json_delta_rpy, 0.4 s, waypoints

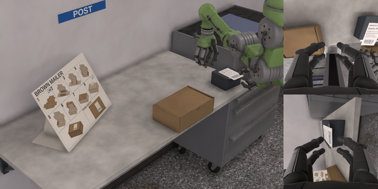R 471 -158 95, 93 0 -37, -37 0 -93, 34, tips 19 -25 147, 18 25 147, -18 25 146, -18 -25 147. L 553 51 211, -5 0 -100, -1 -100 0, 30, tips 18 23 146, 18 -23 147, -18 -23 147, -18 22 146. Base. Camera -753 1464 1161, 68 -53 -51, -61 -79 0

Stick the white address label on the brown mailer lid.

{"right": {"position": {"x": 19.5, "y": -2.9, "z": -17.0}, "grip": 0.20, "thumb": {"thumb_x": 0.0, "thumb_y": 5.0, "thumb_z": 0.0}, "index": {"index_x": 0.0, "index_y": -5.0, "index_z": 0.0}, "middle": {"middle_x": 0.0, "middle_y": -5.0, "middle_z": 0.0}, "ring": {"ring_x": 0.0, "ring_y": 5.0, "ring_z": 0.0}}, "left": {"position": {"x": -0.7, "y": 0.0, "z": 0.4}, "thumb": {"thumb_x": 0.0, "thumb_y": 0.2, "thumb_z": 0.0}, "index": {"index_x": 0.0, "index_y": 0.3, "index_z": 0.1}, "middle": {"middle_x": 0.0, "middle_y": -0.3, "middle_z": -0.2}, "ring": {"ring_x": 0.0, "ring_y": 0.3, "ring_z": 0.1}}, "base": {"forward": 0.0, "left": 0.1, "turn_left": 0.0}}
